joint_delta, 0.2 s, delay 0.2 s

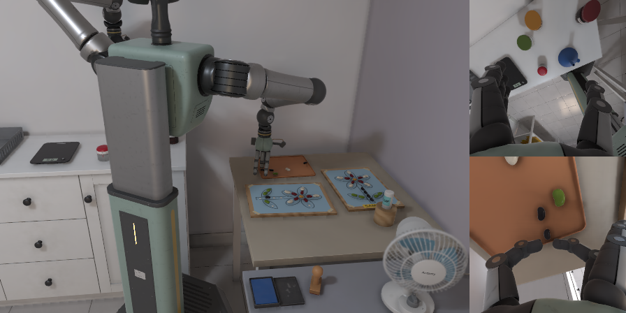R joints 74 38 -101 95 -71 -13 -49, 479 -207 30, -4 -1 -100, -97 -25 4, 14, tips 0 -17 129, 23 100 131, 0 15 130, -23 103 129. L joints 14 135 -5 126 -70 41 -144, 341 444 427, 0 0 -100, 0 -100 0, 126, tips 0 76 145, 23 -74 147, 0 -74 147, -23 -74 147. Torso joints 775. Base. Camera -990 -733 839, 82 37 -44, 42 -91 1

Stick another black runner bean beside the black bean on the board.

R493499497495508493497499t500500500i500503497m500500500r500500500 B500500500
